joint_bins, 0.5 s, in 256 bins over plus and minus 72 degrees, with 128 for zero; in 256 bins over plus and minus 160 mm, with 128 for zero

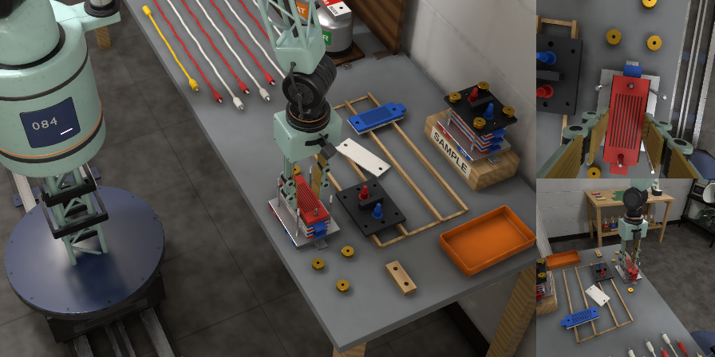R joints -40 49 114 1 17 40, 571 448 95, 0 0 -100, -2 -100 0, 51. Torso joints 233. Base. Camera 1538 -120 1428, -59 29 -75, 45 89 -1

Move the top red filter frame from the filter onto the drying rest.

128 121 129 128 135 124 63 128 128 128 128
